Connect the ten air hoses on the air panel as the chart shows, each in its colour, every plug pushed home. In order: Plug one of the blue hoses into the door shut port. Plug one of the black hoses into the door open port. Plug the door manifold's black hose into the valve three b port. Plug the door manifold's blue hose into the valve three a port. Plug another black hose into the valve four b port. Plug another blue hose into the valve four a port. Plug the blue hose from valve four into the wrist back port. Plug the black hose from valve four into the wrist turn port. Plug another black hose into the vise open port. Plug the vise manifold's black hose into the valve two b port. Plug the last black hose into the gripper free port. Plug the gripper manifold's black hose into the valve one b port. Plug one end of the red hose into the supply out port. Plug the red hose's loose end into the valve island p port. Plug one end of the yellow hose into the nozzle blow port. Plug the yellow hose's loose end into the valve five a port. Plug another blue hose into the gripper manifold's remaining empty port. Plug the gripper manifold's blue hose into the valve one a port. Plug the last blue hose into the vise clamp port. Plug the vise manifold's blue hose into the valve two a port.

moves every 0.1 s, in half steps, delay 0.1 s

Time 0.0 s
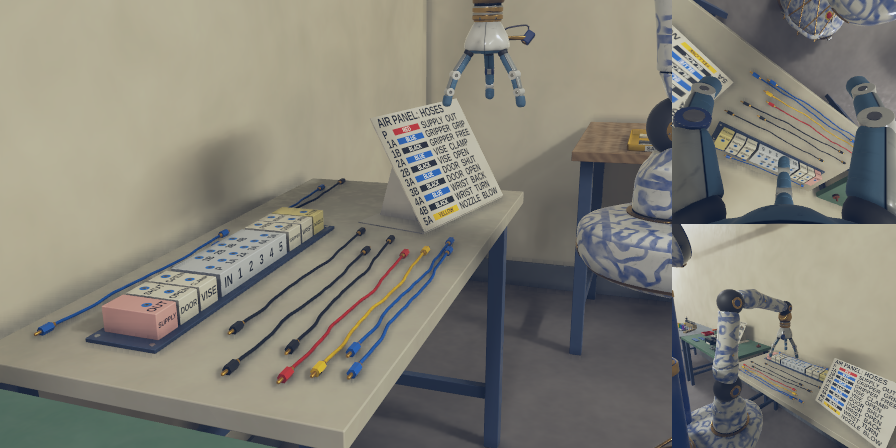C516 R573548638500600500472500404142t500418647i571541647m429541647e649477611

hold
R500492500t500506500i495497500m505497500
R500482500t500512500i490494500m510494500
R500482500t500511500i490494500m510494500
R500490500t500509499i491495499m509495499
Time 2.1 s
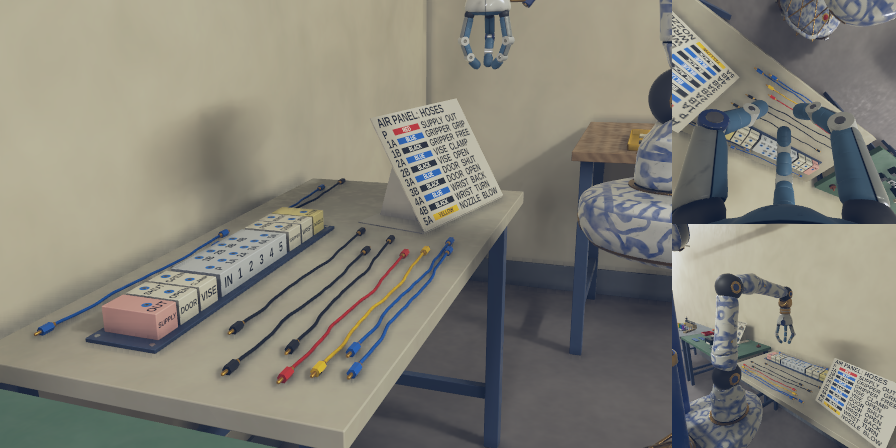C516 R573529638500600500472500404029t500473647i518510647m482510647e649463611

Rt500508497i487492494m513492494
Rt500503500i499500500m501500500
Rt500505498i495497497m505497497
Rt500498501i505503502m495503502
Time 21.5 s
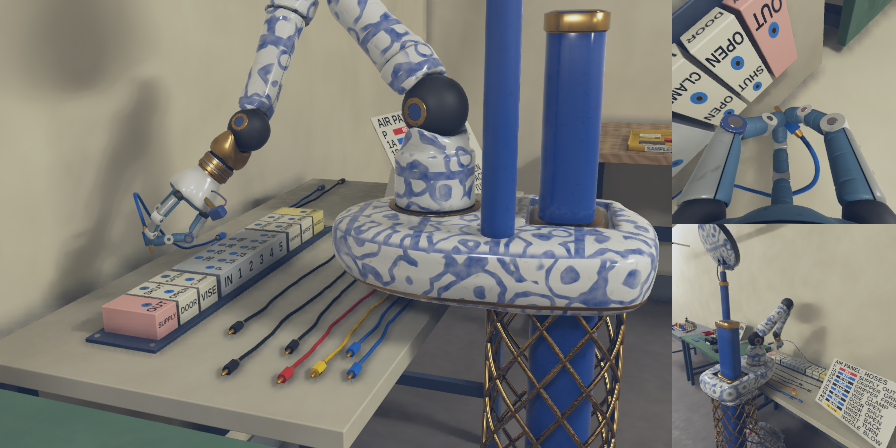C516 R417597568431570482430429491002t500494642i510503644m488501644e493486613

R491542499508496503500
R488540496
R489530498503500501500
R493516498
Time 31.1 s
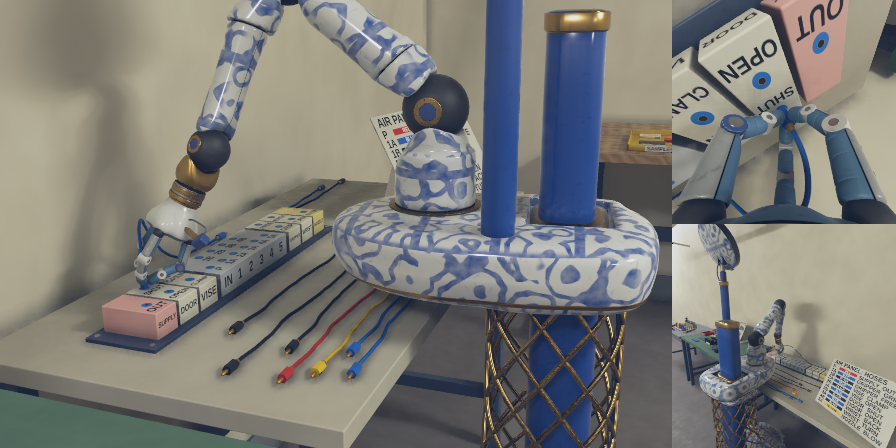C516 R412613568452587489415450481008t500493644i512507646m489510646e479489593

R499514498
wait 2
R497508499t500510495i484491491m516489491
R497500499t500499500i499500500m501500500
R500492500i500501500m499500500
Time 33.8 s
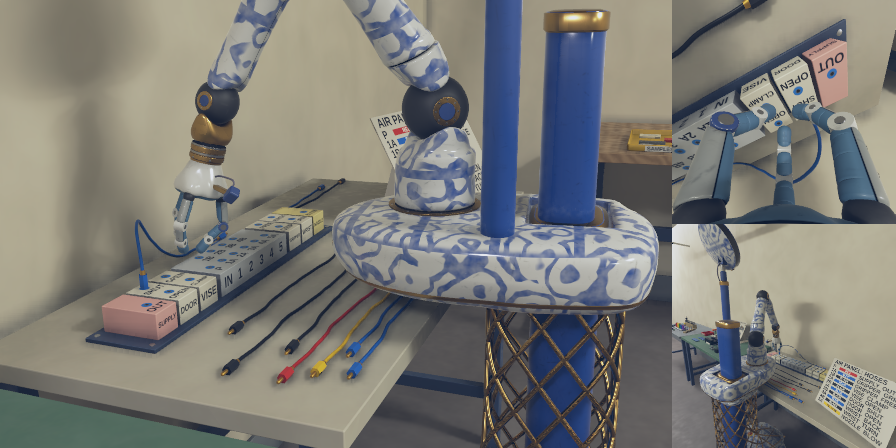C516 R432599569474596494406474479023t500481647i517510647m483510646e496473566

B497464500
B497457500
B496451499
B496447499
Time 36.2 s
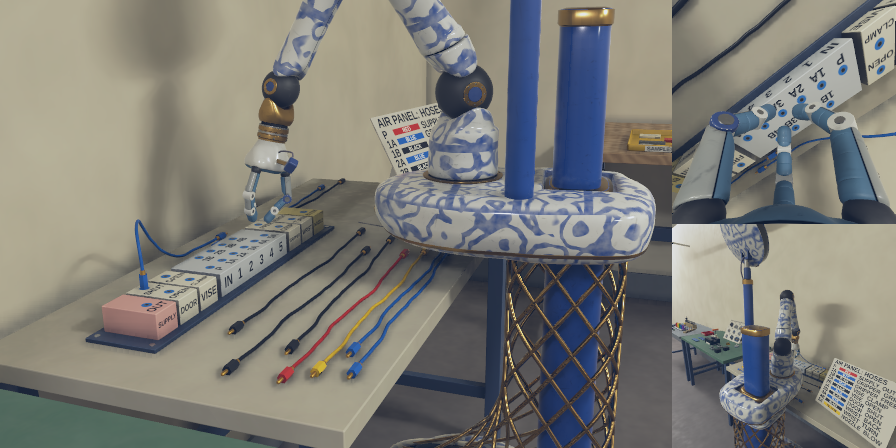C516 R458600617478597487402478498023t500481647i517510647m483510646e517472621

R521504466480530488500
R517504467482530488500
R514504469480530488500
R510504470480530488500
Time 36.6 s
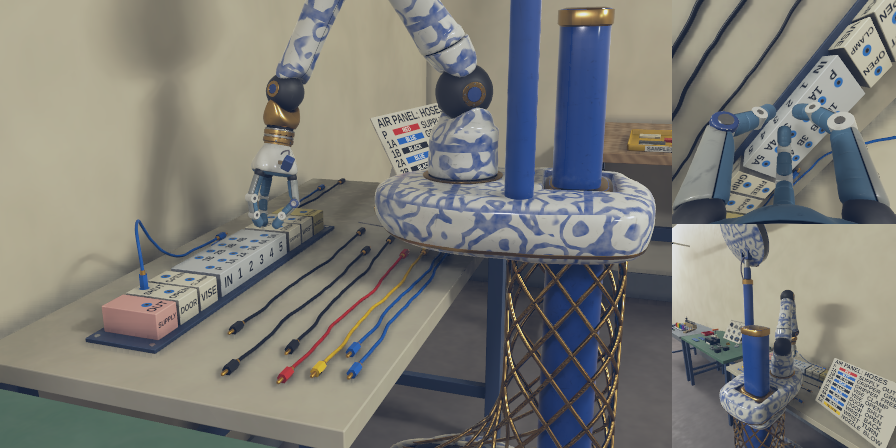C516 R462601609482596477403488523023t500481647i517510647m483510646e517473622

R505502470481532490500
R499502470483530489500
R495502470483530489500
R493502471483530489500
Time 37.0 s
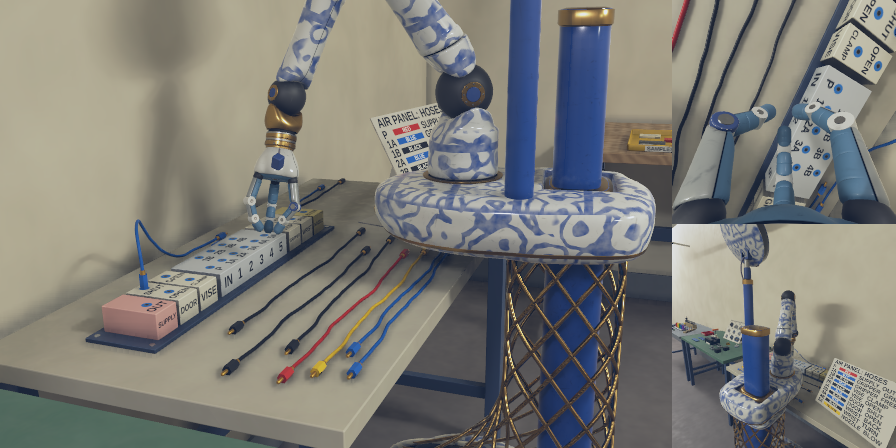C516 R463602602484593468411500546023t500481647i517510647m483510646e515474623

R493502471483530489500
R495500470481530490500
R495500470481530490500
R495502472483530489500e490508495
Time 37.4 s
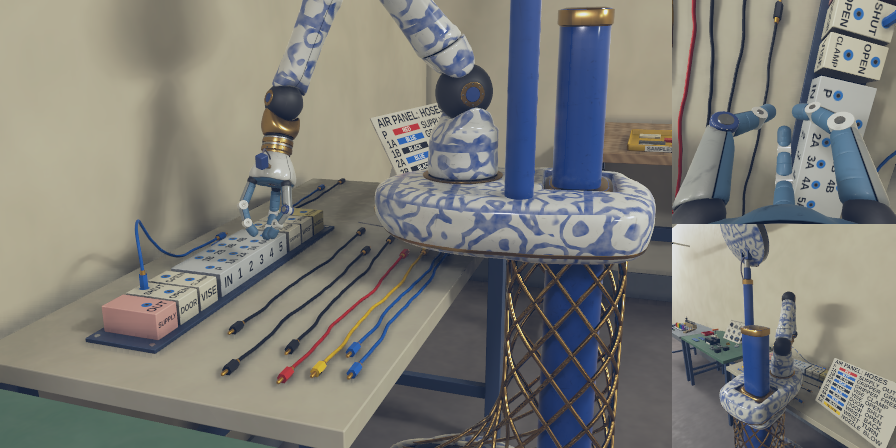C516 R462602596483591461422512562023t500481647i517510647m483510646e513475623

R495502470483530489500
R495502470482530488500
R493502472482528488500
R493502471482528488500
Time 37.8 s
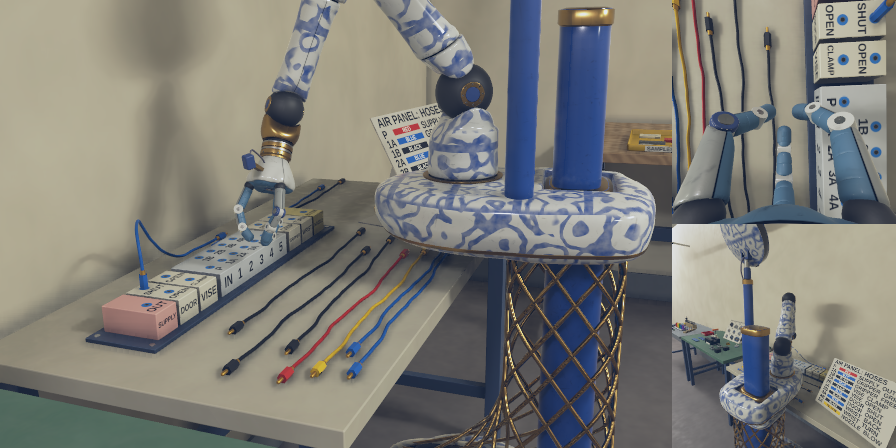C516 R461602588481586452443529576023t500481647i517510647m483510646e510477622

R495502470482528488500
R495502472484528487500
R497504471484528487500
R499506470483528485500
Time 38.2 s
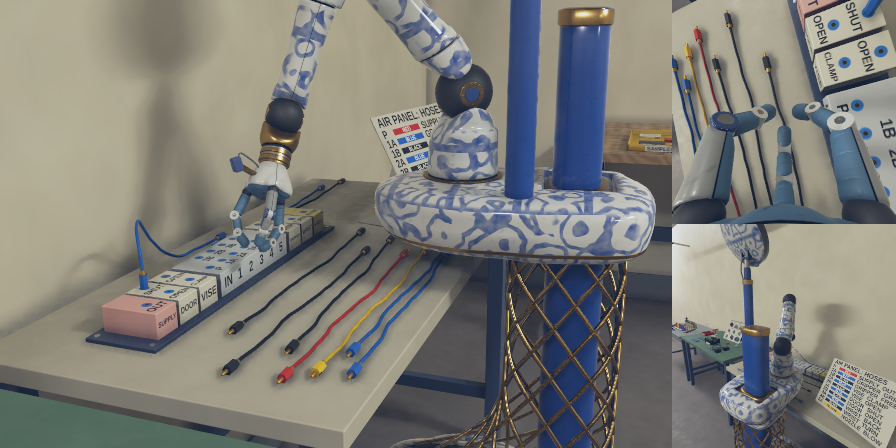C516 R459603582478581446463544582023t500481647i517510647m483510646e508479622

R500508472483528483500
R502510471483528483500
R504512473485528482500
R504512473485526484500
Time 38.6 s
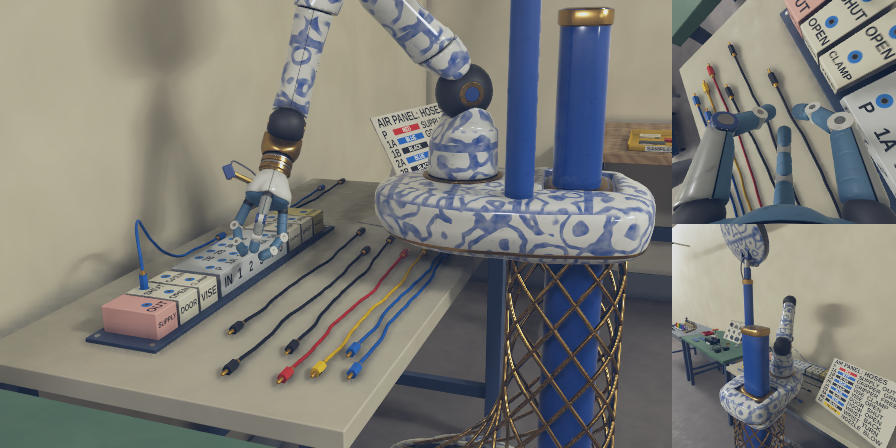C516 R459605575476577441487558581023t500481647i517510647m483510646e504482622

R504512473485526484500
R504514473485526482500
R504516473485524484500
R502518473488522485500
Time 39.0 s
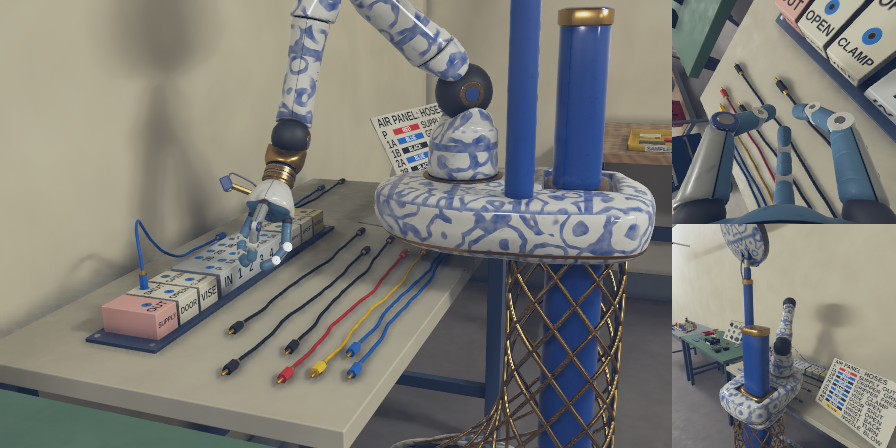C516 R460608569474573437511567574023t500481647i517510647m483510646e501485620

R501526476491516488500
R501534480493512492500
R499538486496508495500
R498534490
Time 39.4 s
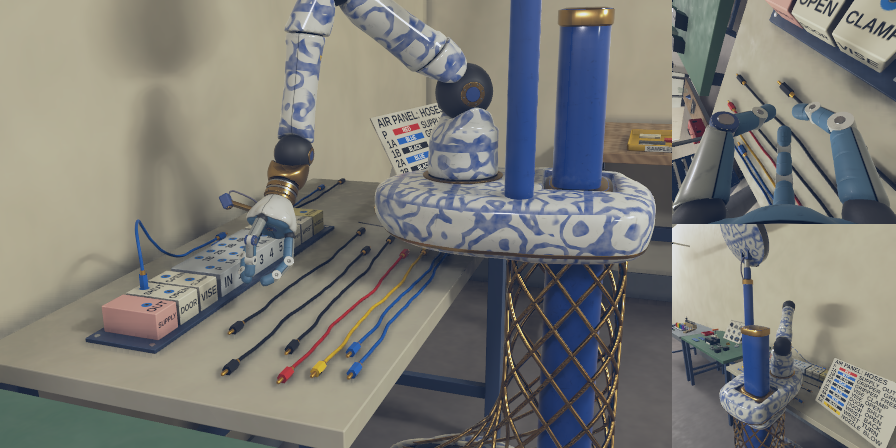C516 R460613563472571435526570566023t500481647i517510647m483510646e496491618

R499520496
R500508500
hold
hold
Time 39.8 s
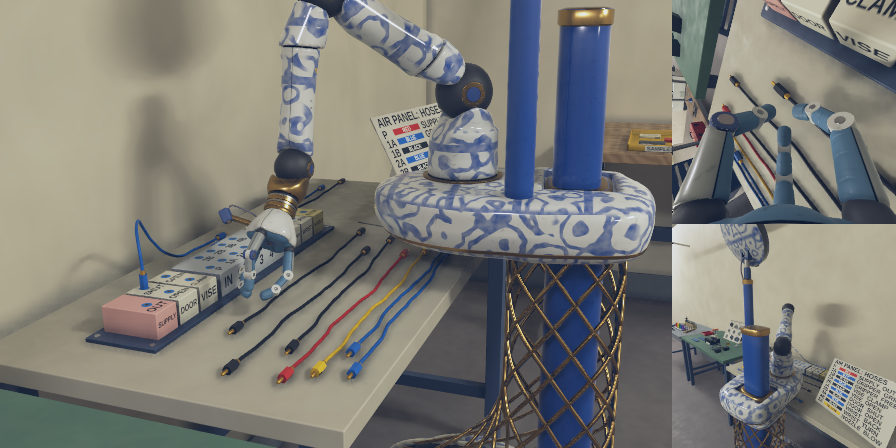C516 R459618562472571435528570565023t500481647i517510647m483510646e493495616

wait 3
R500500500
hold
R501500502
hold
R500500500
R499502496
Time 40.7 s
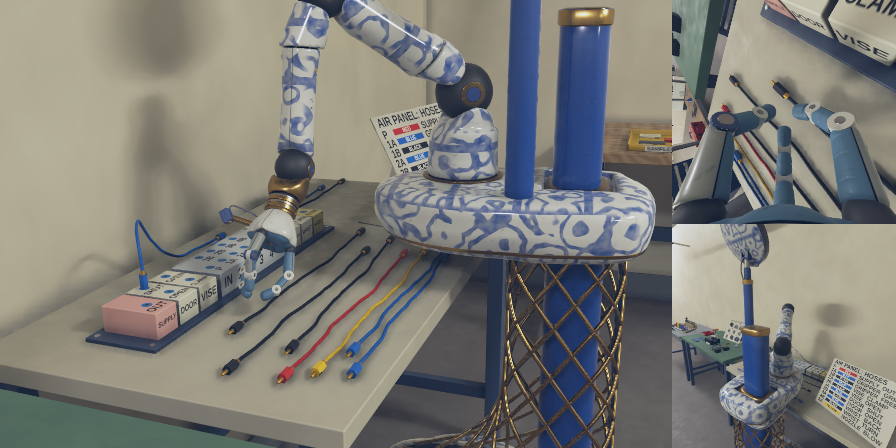C516 R460618562472571435528570565023t500481647i517510647m483510646e493495615

R491506482
R482512466498498501500
R479514459
R478514459
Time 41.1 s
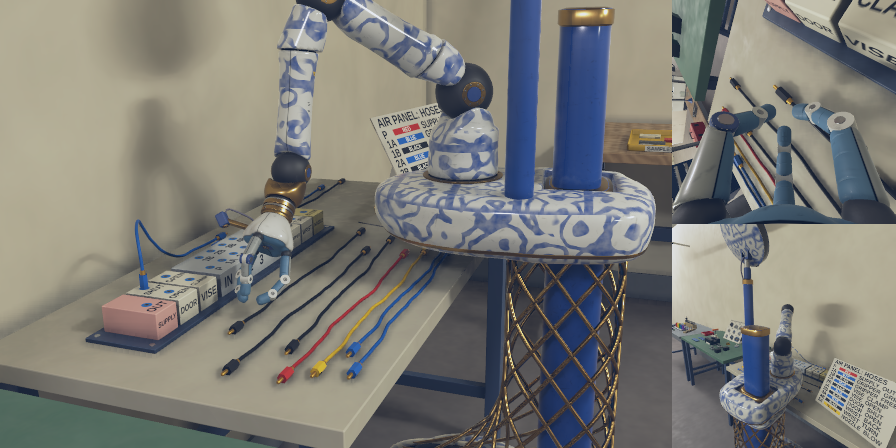C516 R458620559472571435527571565023t500481647i517510647m483510646e492498614

R482518466
R486522475
R492522486498498501500
R498522494
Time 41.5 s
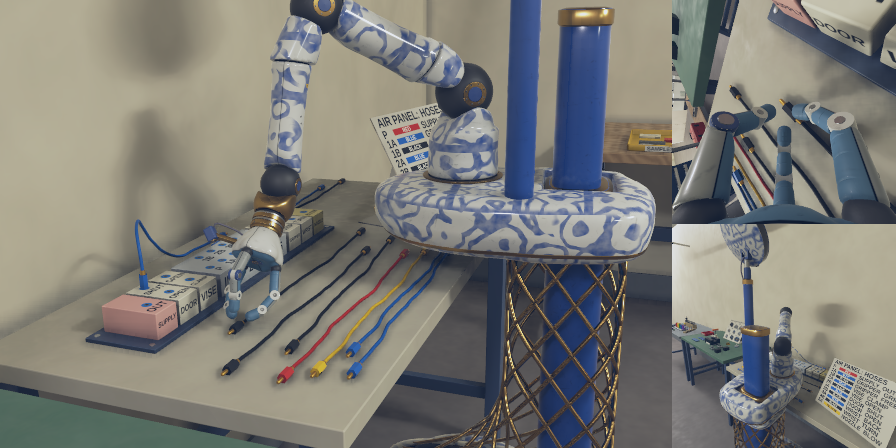C516 R454624551473570434527571565023t500481647i517510647m483510646e490503610

R499522498500500500500
R500520500
hold
R500508500i501504501m499503501
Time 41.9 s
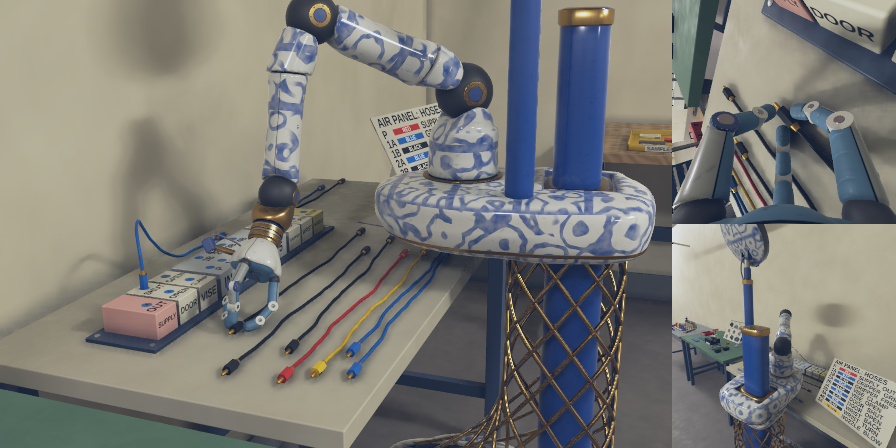C516 R453628550473570434526571565020t500481647i517507646m484507645e488507609

Ri501505502m499505502
Ri501506502
Rt500503500i499504502m501504502
Rt500505500i496502501m503502501
Rt500505500m504501501
Rt500505500i496501501m504501501
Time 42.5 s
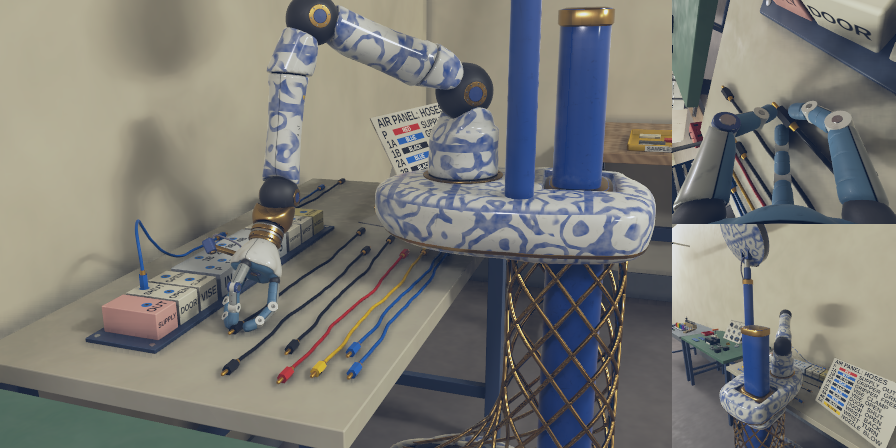C516 R453628550473570434526571565017t500483647i516505646m485505646e488507609

Rt500502499i496502499m504502499
Rt500510494i486496492m514496492
Rt500518489i476491484m523491484
Rt500519488i474489482m526489482
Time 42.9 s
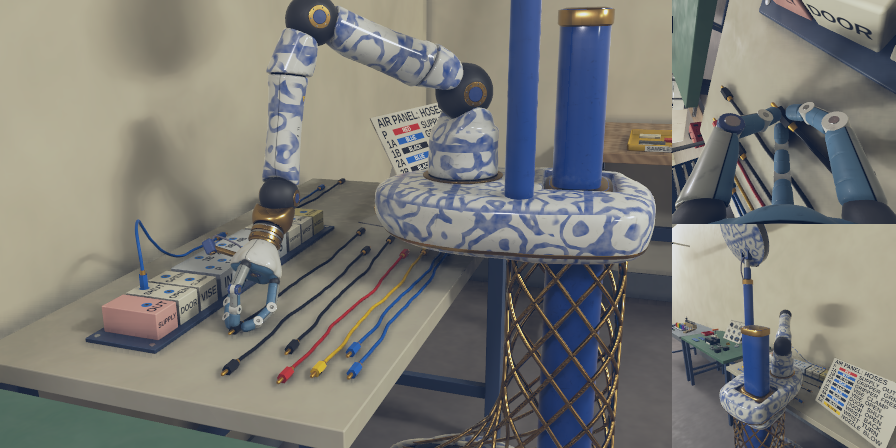C516 R453629550473570434527571565010t500488645i513503645m487503645e488508609

Rt500516491i477492485m523491485
Rt500514492
Rt500515491i477491484m523491484
Ri476491484m524491484
hold
R500502500
R500500500
R500498500
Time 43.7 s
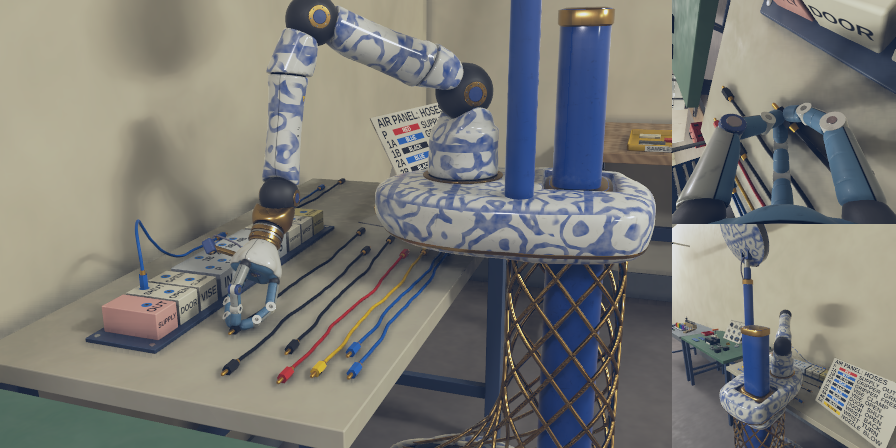C516 R453628550473570434526572565004t500492643i511501644m489501644e488507609

R501494502
R501480502
R500466500501500502500
R500460500504498505500
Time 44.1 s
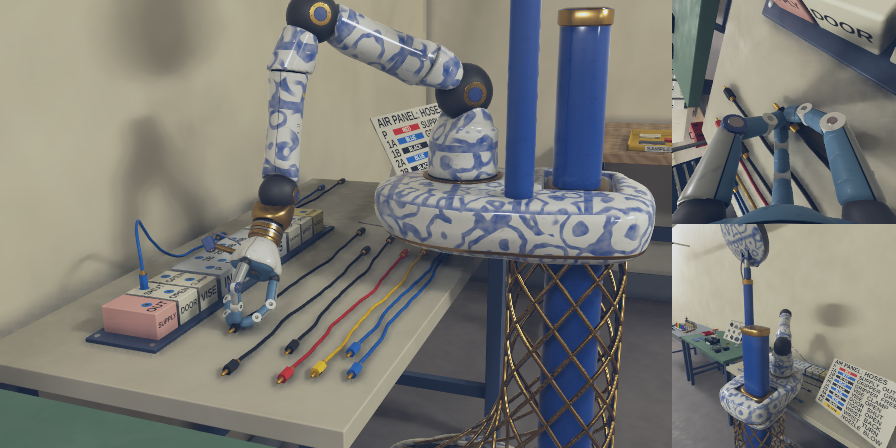C516 R453626550473570434526571565003t500494642i511502644m489502644e489505609

R498460501507494508500
R500476500
R500492500
hold
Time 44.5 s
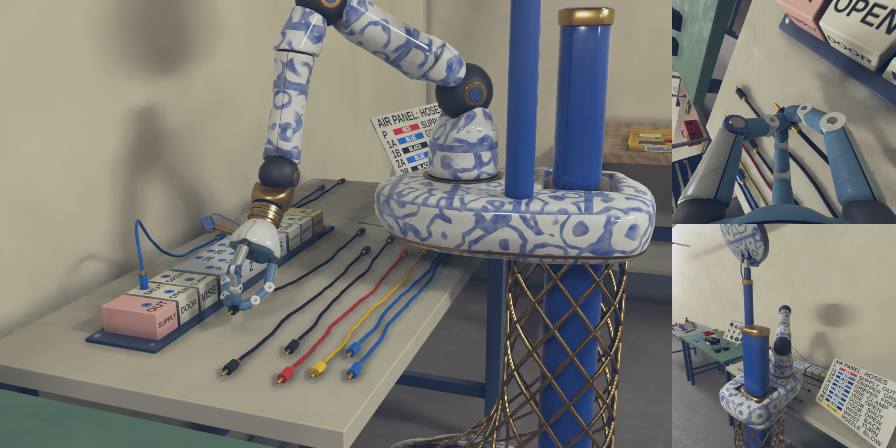C516 R453619550472571436522570568001t500498640i511502645m489502645e493499609

R500500500501500502500
hold
hold
hold
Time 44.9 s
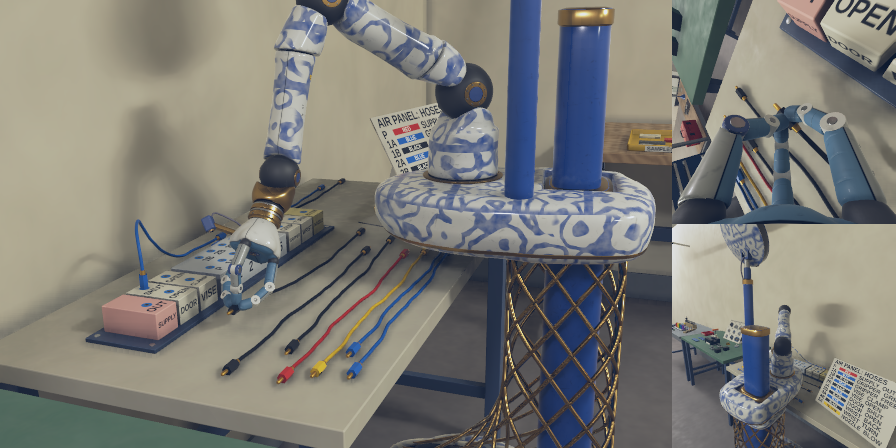C516 R453619550471571436522570568001t500498640i511503645m489502645e493499609

hold
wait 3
R498490501507494508500
R496480501517488517500
R498476501522486524500
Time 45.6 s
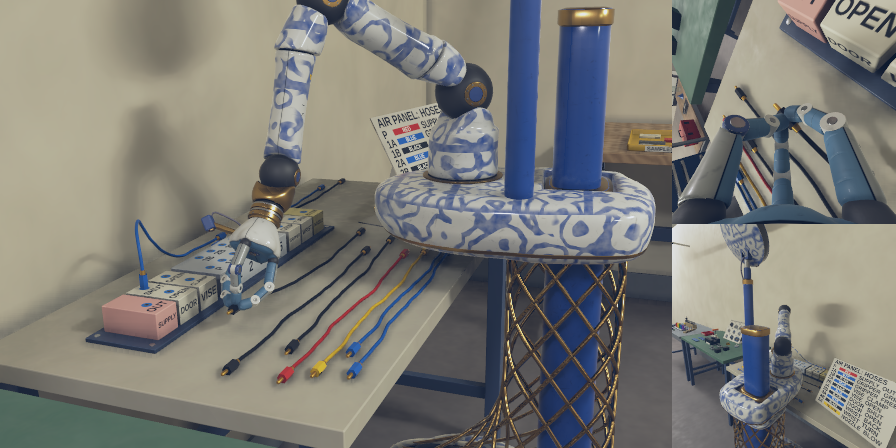C516 R453618550471572437519569570001t500498640i511503645m489502645e494498608

R498480501524484523500
R498482501524482523500
R496482501526484522500t500507496i476490482m524490482
R496480501526484522500
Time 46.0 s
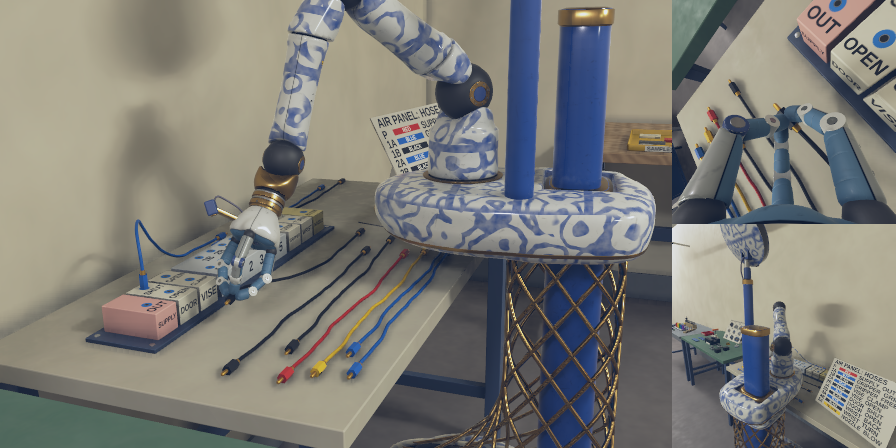C516 R452614551465576446498557582001t500498639i511503645m489502645e502492600

R496480501526482522500
R496482501528482521500
R498482501527482519500
R498480501527482519500
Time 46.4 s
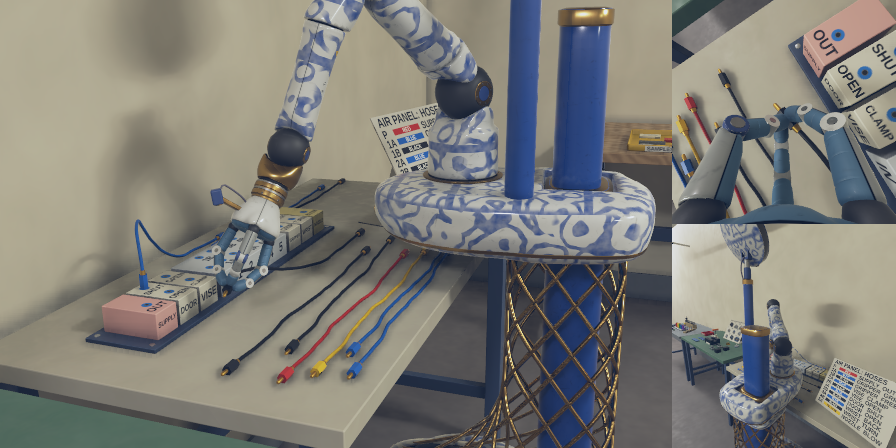C516 R451610551459580456479539590001t500498639i511503645m489502645e511488592

R496482501527482519500
R496482501529482519500
R496482501528482517500
R496482501528482517500
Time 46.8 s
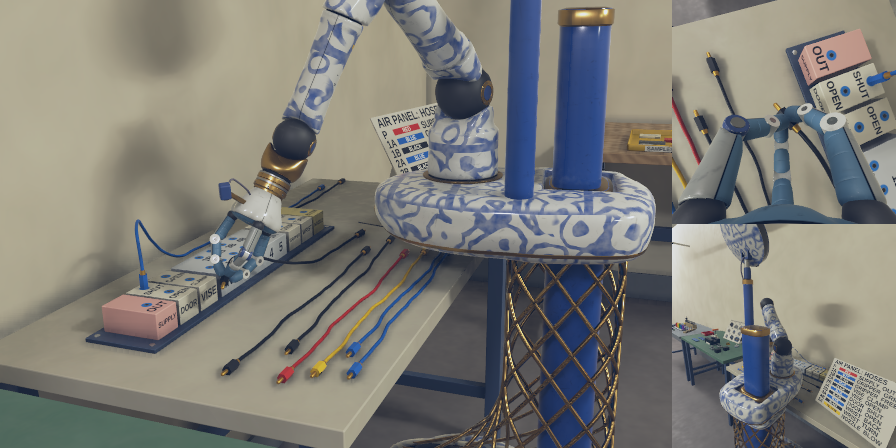C516 R451606552453582466462516591001t500498639i511503645m488502645e521486584

R496482501530482516500
R496484501530482516500
R494486502532482515500
R491490506531482514500
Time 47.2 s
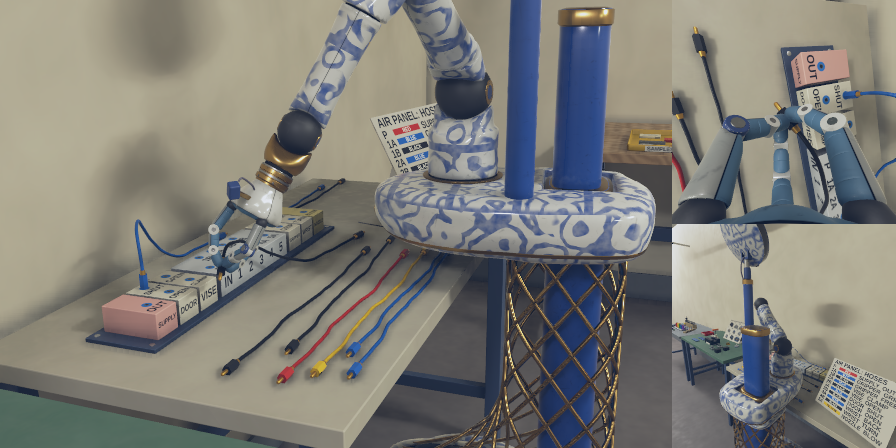C516 R450603553447582477449491585000t500499639i511503645m488502645e530486578

R488494509531482514500
R487498510531482514500
R486500508530484512500t500505496i477489483m524491483
R485500510532484511500
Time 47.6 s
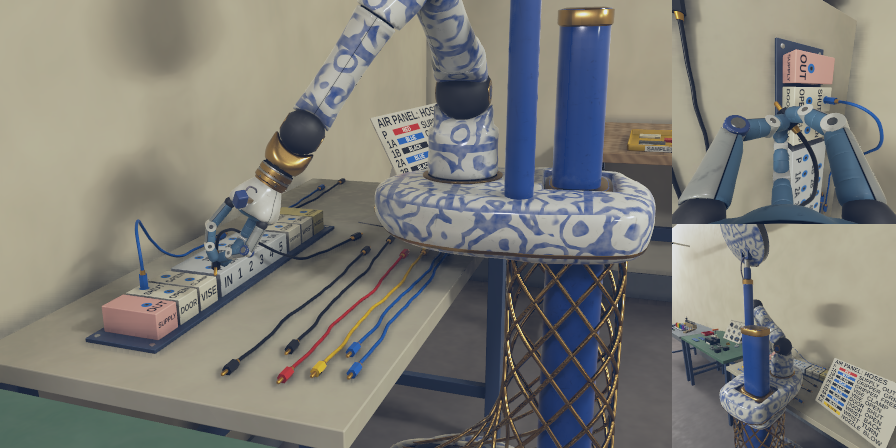C516 R447601554442580488440467573000t500499639i511504645m488502645e536489571

R485500510532482511500
R486500508532482509500
R487500510533484508500t500506496i476489482m525491482
R486502508533484508500
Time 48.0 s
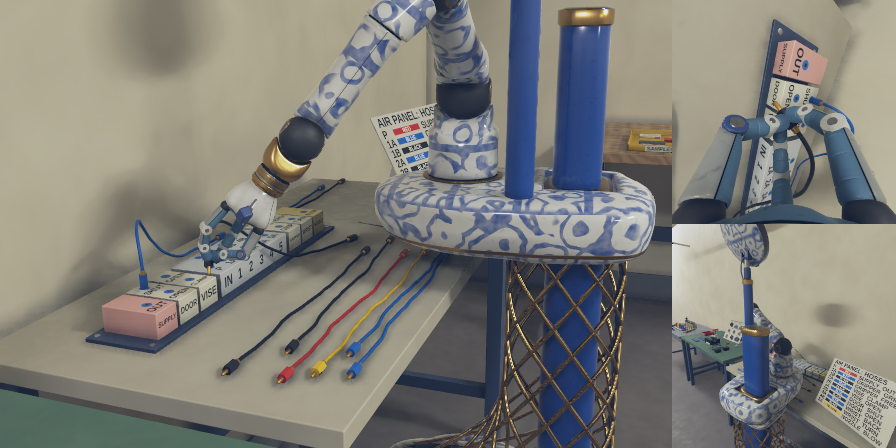C516 R444601557437577499434447554000t500499639i511504645m488501645e539494566

R486504508533482507500
R484504508533484507500
R480506510530486505500
R473510508525488503500t500505498i478488483m524495484
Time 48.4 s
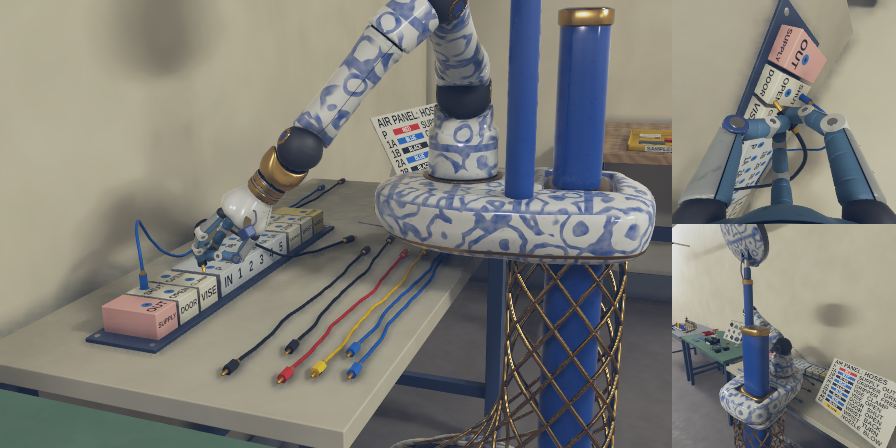C516 R440602559432573510432433530000t500500638i509504644m489498643e539499563

R466518511519492503500
R459520510512494502500
R456518509
R461514511
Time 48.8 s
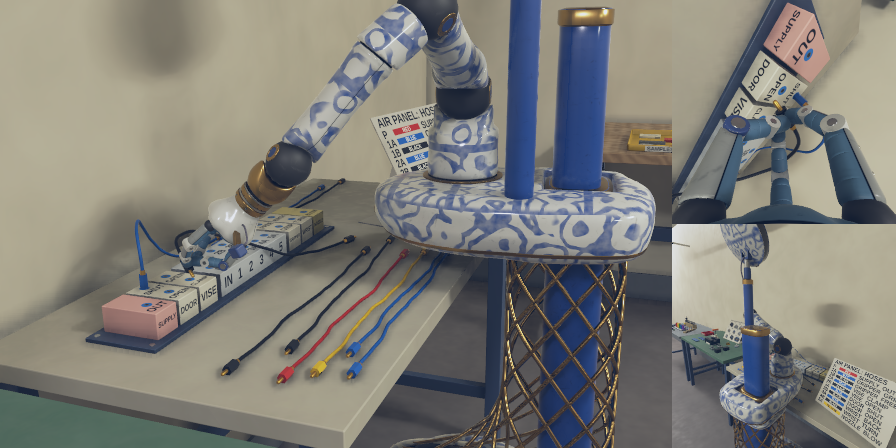C516 R433605561430570515432428515000t500500638i509504644m489498643e534504561

R471508507
R484504504
hold
Rm523495484
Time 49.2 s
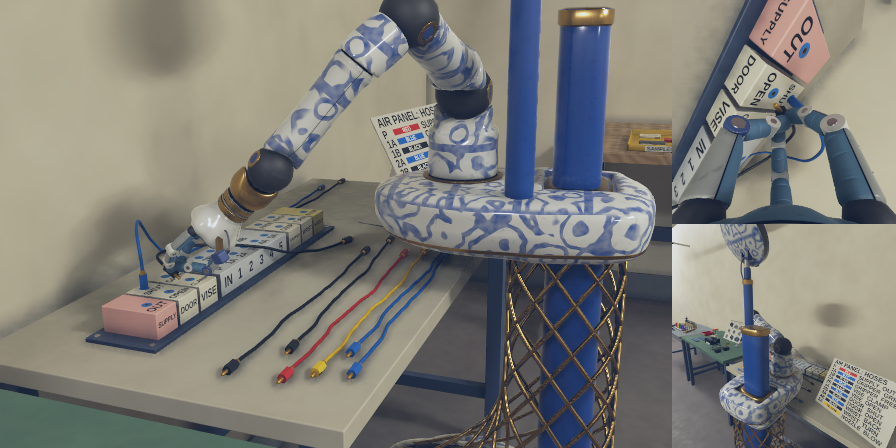C516 R427608563430570515432428515000t500500638i509504644m489498643e528507562

R499498498t500506498i478488484m524494484
R500500500
Rt500506497
Rt500506497i477487483m525493483
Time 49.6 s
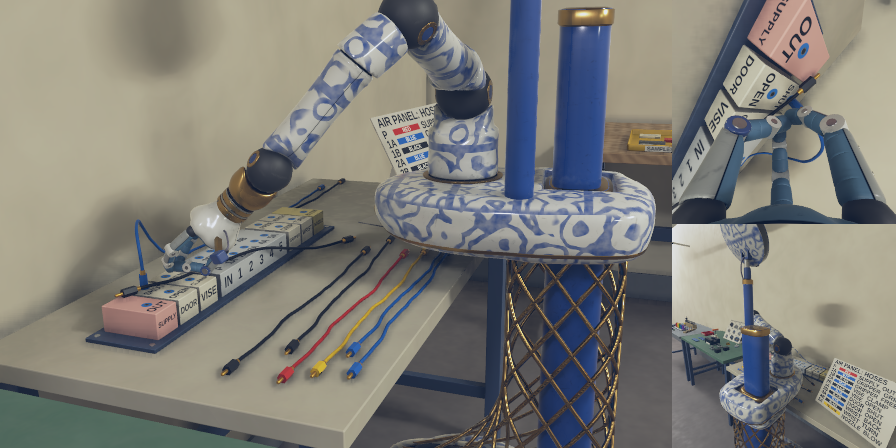C516 R426608563430570515432428515000t500501638i508505644m489499644e528507562

hold
hold
R502482499497500499500t500484508i504502502m497506503
R504468499495498498500t500479508i509505502m492508503
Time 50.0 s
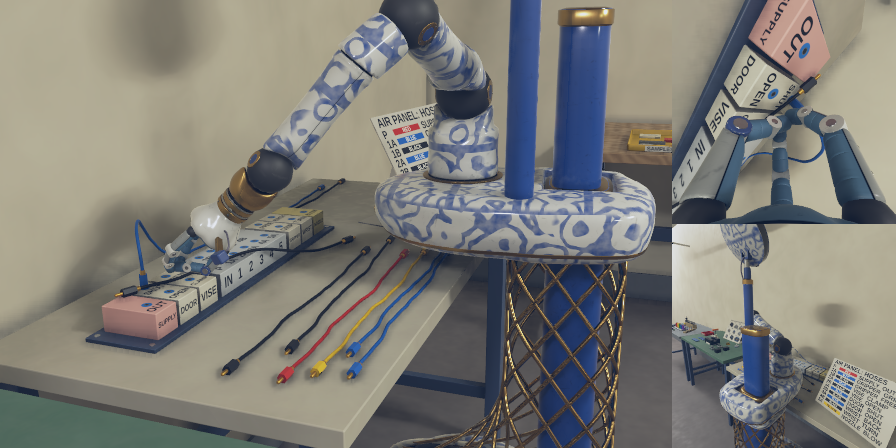C516 R427608563430570515432428515000t500501639i508505644m489499644e528507562

R502470499487498494500
R499478498480496493500i506504501m496508501
R493486498475496491500
R491494499470494490500m500503500
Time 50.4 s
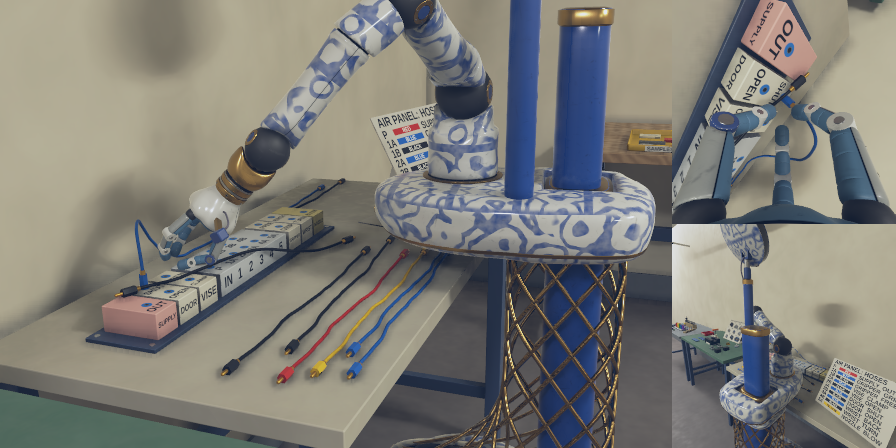C516 R427602562432574505429433521022t500481647i517509646m483508647e527500567

R489498500468494489500
R491500499467496487500
R491500499464498486500e455480550
R489500500464500486500e453482555
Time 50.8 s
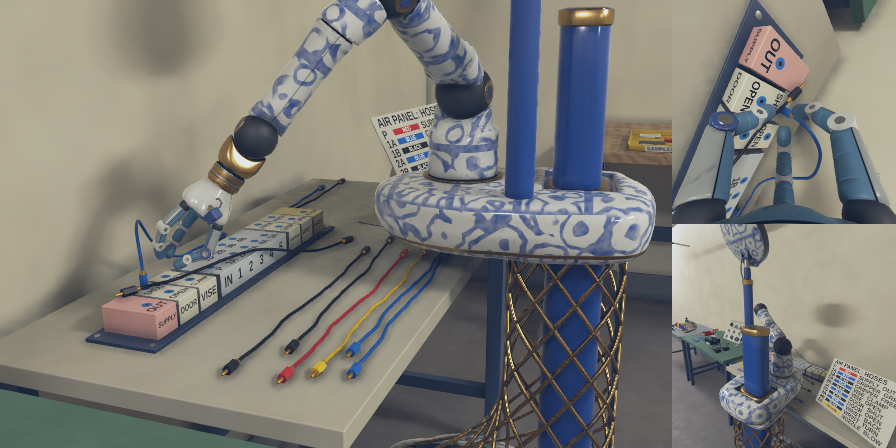C516 R425601561439578485423446534023t500480647i517510646m483510647e521496574

R491500499464502486500e452484558
R491500499466504483500e452488559
R492500501467506481500
R492500501466506479500
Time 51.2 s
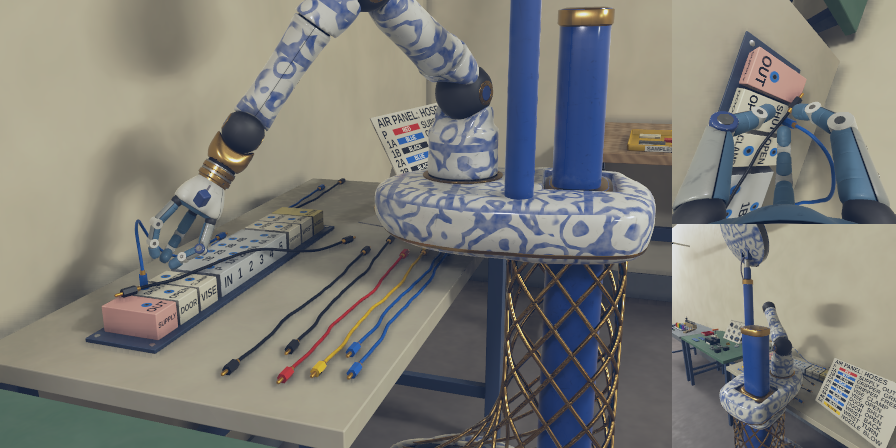C516 R423601560447578467419465547023t500480647i517510646m483510647e512492585

R491498499468506478500
R493500498469506476500
R493502498471506475500
R491500499473506474500
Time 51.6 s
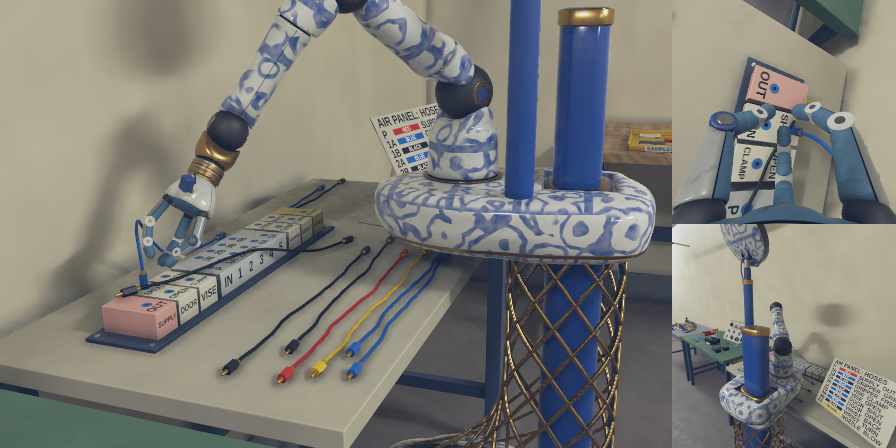C516 R422601559458576451418491557023t500480647i517510646m483510647e503493596

R489500500474504472500
R489500500476504471500e469530514
R488500498479506469500
R490500495483508468500
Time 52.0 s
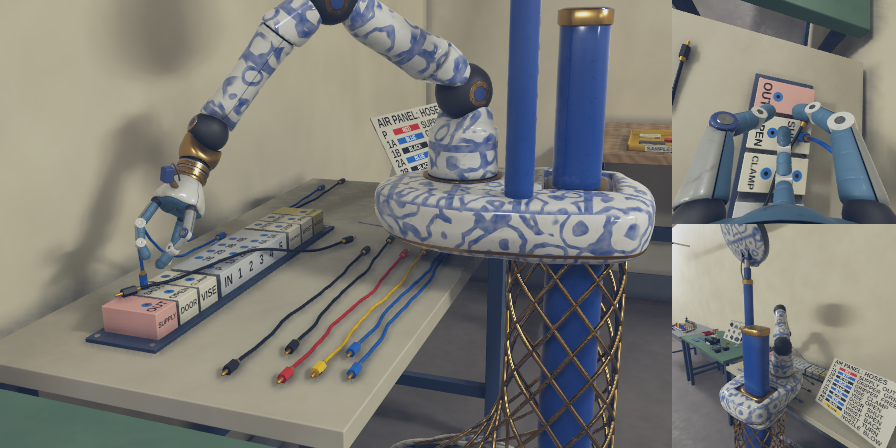C516 R420601559472574439421519559023t500480647i517510646m483510647e497498601

R488500498489512468500
R488500498495516470500
R489498494499518470500
R487498494502520471500
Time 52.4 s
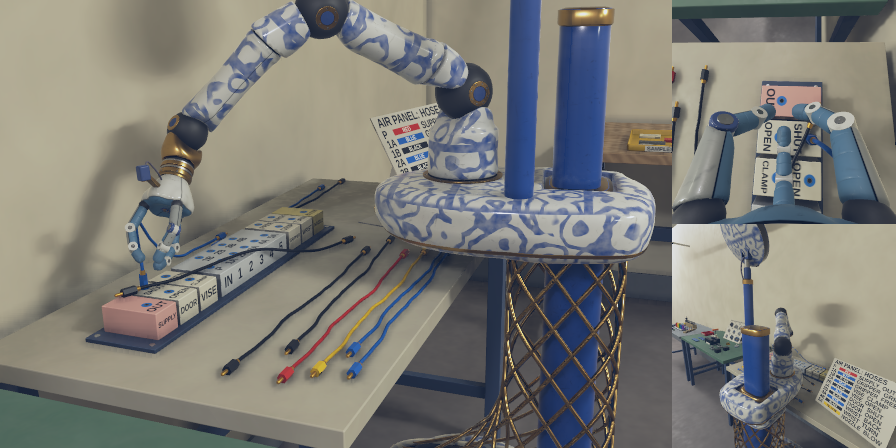C516 R418601558483575436435540564023t500480647i517510646m483510647e493504601

R487498494504520473500
R487498494507522474500
R488498492508524476500
R489498494508524477500
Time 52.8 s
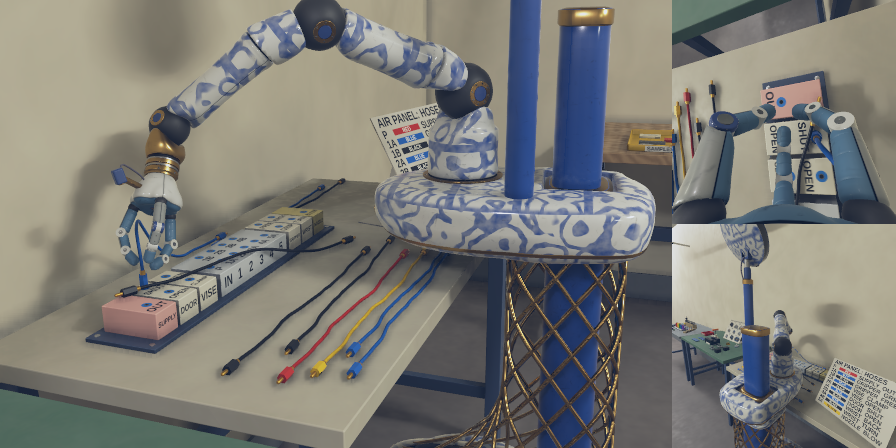C516 R415601557490580441456549575023t500480647i517510646m483510647e491509598

R490498495509524479500
R489498494510526481500
R489500494511526483500
R489500494511526485500
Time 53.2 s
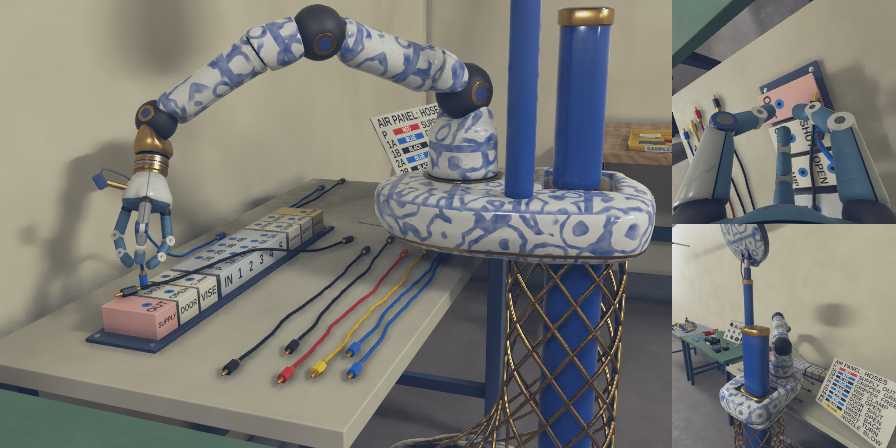C516 R413601556493585449479549585023t500480647i517510646m483510647e491513595

R489498494511528485500
R490498495512530487500
R491498495511530489500
R491498495510528492500
